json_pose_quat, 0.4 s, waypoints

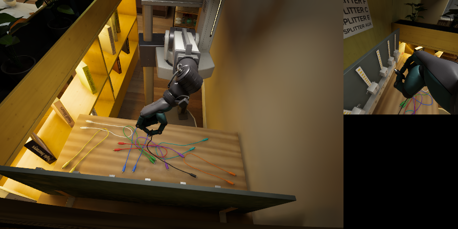R 615 -200 366, 54 -9 -84, -19 -98 -2, 0, tips 19 36 105, 19 56 103, 7 32 69, -8 28 64, -17 31 56. Base. Camera 907 -211 899, -57 15 -81, 12 99 9
{"arm": {"position": [0.615, -0.200, 0.366], "rotation": [0.020, 0.954, -0.095, 0.285], "gripper": 0.000, "thumb": [0.019, 0.036, 0.105], "index": [0.019, 0.056, 0.103], "middle": [0.007, 0.032, 0.069], "ring": [-0.008, 0.028, 0.064], "little": [-0.017, 0.031, 0.056]}, "base": [0.000, 0.000, 0.000]}

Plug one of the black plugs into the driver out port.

{"arm": {"position": [0.605, -0.233, 0.390], "rotation": [0.025, 0.953, -0.094, 0.286], "thumb": [0.018, 0.046, 0.097], "index": [0.021, 0.048, 0.098], "ring": [-0.008, 0.029, 0.063], "little": [-0.016, 0.031, 0.056]}}
